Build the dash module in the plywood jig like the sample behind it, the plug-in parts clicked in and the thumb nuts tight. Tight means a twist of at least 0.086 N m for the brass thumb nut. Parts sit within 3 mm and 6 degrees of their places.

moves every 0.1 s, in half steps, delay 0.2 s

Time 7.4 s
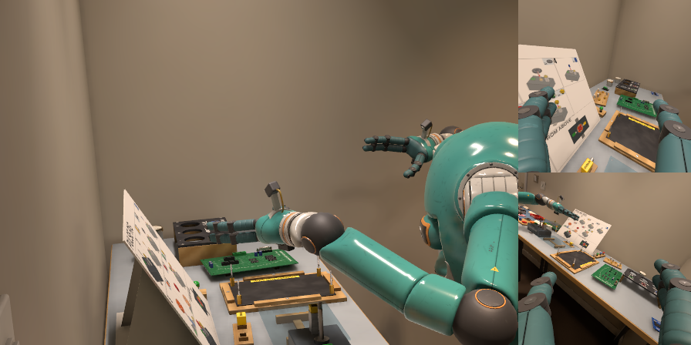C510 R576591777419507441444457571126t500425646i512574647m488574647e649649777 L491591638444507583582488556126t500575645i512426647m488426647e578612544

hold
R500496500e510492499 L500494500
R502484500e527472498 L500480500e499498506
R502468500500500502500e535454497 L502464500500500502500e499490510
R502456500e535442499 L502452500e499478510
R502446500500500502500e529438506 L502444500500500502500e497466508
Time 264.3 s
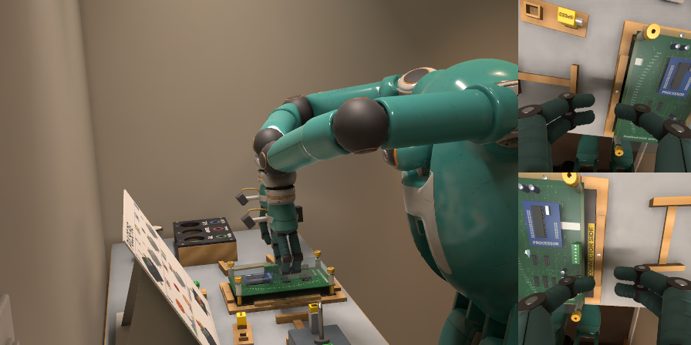C510 R504626716498600500452499588022t500480629i512519630m488519630e522560788 L506626664500600501456499590023t500520629i512481631m488481630e542545603

R533500495500386500500 L471502504498392500500
R533500495500386500500 L469500504500392500500
R531500492500386500500 L471498506500390500500
R534500489500386500500 L471500508500390500500
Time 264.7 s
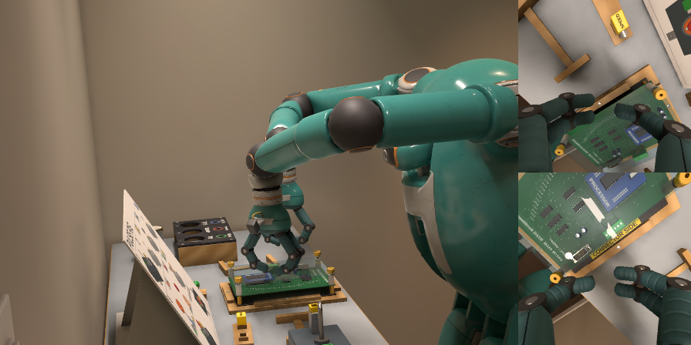C510 R512626715498600500401498512022t500480629i512519630m488519630e522559788 L499626665501600501402500520023t500520629i512481631m488481630e540546606

R536500485500386500500 L468500510500392502500e488496527
R537500483500386498500 L466500511500392502500
R539502483500388498500e491490479 L466500513500390500500
R535512483500398500500e491494479 L464502515498390500500
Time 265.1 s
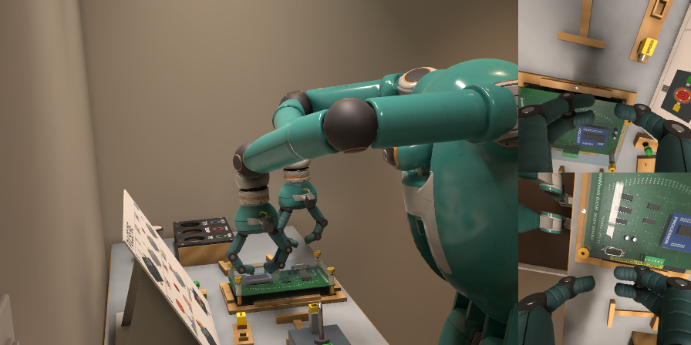C510 R518626712498600500419498442022t500480629i512519630m488519630e521558786 L493626666500600501412501452023t500520629i512481631m488481630e538546612

R528524486500414500500 L463504517498394500500
R517522492500450500500 L467514518500406500500
R506512499500482500500 L474522514500422502500
R500506500 L485522508500454502500
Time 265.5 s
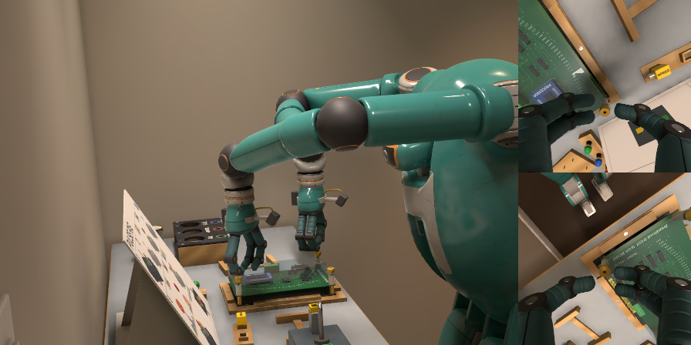C510 R525629709499600500474500403022t500480629i512519630m488519630e520558782 L485627670501600501473501404023t500520629i512481631m488481630e536548620

L496514501500482500500
hold
hold
hold
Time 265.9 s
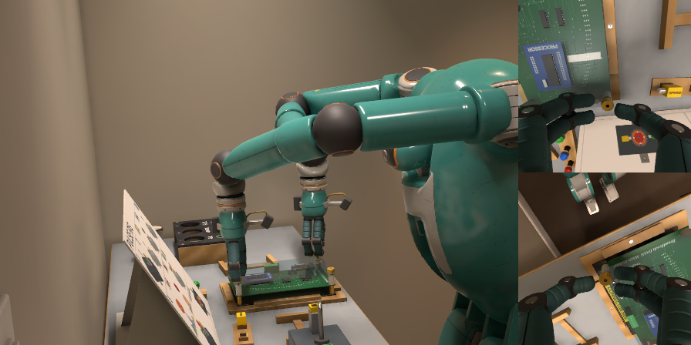C510 R525630709498600500478500403022t500480629i512519630m488519630e520558782 L483630671501600501502501400023t500520629i512481631m488481630e535550623

R500504500t500504500i500496500m500495500 L503506496500502502500t500495500i500505500m500505500
R500510498 L503512494
R500508498500502498500i500496500 Li500505500m500505500
R500502500500504498500t500503500i500496500m500495500 L502502500502504500500t500497500i500505500m500505500
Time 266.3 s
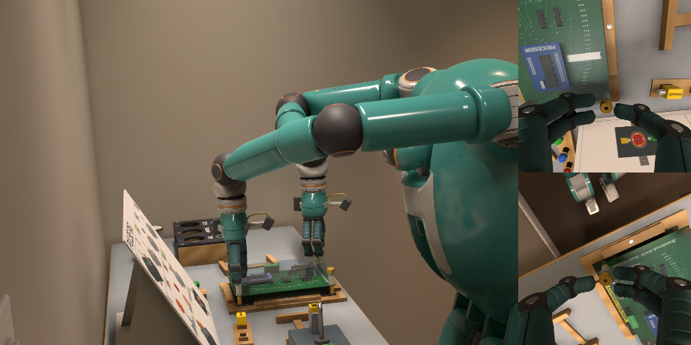C510 R525631709499600500477500403016t500483629i512516630m488515630e520559782 L483632670500600501501501400015t500516629i512484631m488485631e535550622

R500500500500506500500t500503500i500496500m500495500 L500500500502506500500t500497500i500505500m500505500
R500500500500506500500t500498500i500496500 L500500500500506500500t500502500i500505500m500505500
R500500500500506500500i500496500m500495500 L500500502500506500500i500505500m500505500
R498500500500508500500i500496500m500495500 L500500502500508500500i500505500m500500499
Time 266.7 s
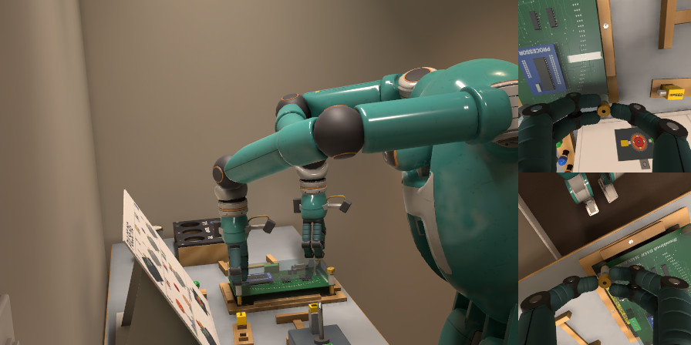C510 R525631709499600500474500404010t500484630i512512630m488511630e520559782 L483632670500600501498501400009t500515630i512489631m488489631e535551621

R500500500500526500500i500496500m500495500 L500500500500524500500i500506500m500499500
R500502500500548500500t500501500i500500501m500498500 L500500498500548500500t500497499i500501499m500502499
R500502500500576500500t500504499i500499499m500499499 L500502498500578500500t500494498i500502498m500504499
R500502502500598500500t500507497i500497498m500497497 L500502498498602502500i500502497
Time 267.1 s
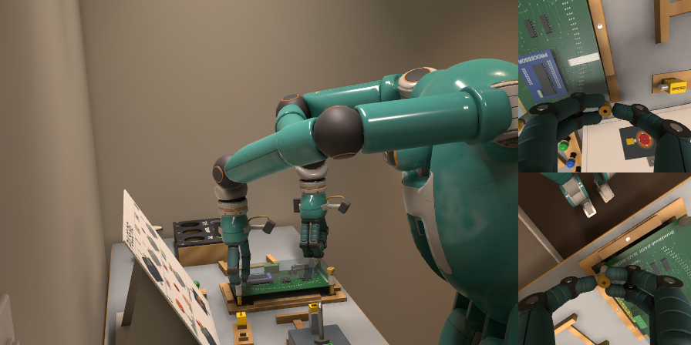C510 R525632709499600500449500414009t500482629i512509631m488508631e520560782 L483632670500600501471501404009t500516629i512492631m488490630e535551621

R502500500500610500500t500508496i500496497m500495496 L500500500498612502500t500497499
R500500500502612500500 L500500500500616500500t500497498
R500500500502612500500t500507498i500495498m500494498 L500500500500616500500t500496498i500503498m500504498
R500498500500614502500t500506498 L500500500500616500500
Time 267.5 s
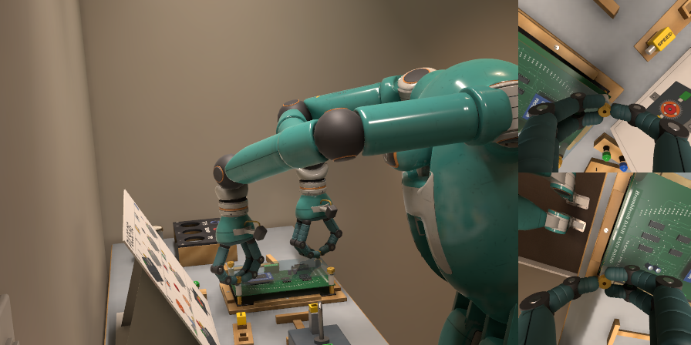C510 R525632709500600500403500476005t500486628i512508629m488507629e521564783 L483632670499600501410500456006t500515629i512493630m488491630e535552621

R500498500500614502500 L502500500498616500500t500495497i500504498m500505497
R500500500500612500500t500506497 L502500500498616500500t500494497
R500500498500612500500 L500500500500616500500
R500500500500614500500 L500500500500616500500t500493496i500505498m500505498
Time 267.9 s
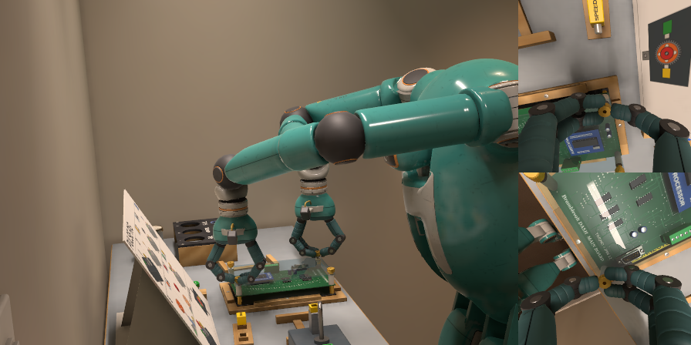C510 R525632709499600500417499556004t500486629i512508630m488506630e522569783 L483632670500600501408499539005t500515629i512493630m488492630e536553621

R500500500500614500500 L502500500500616500500
R498500500502614500500 L502500500500616500500
R498500500502612500500 L502500500500616500500
R500500500500612500500 L502500500500616500500
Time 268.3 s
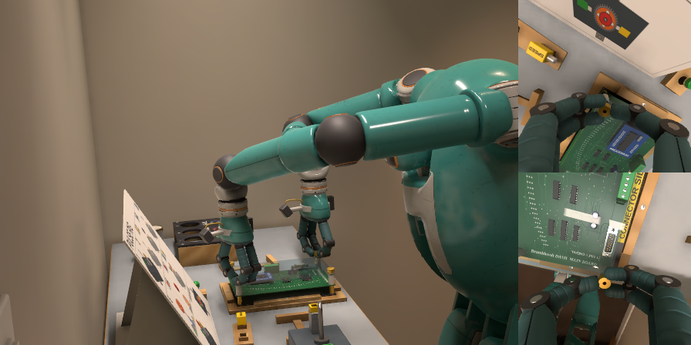C510 R525632709499600500486499599004t500486629i512508630m488506631e523574783 L483632670500600501469499595005t500514629i512493630m488493630e536554620

R500500500500614500500 L502500500500616500500
R500500500500614500500 L502500500500614500500
R500500500502612500500 L502500500500614502500
R500500500502612500500 L502500500500616502500
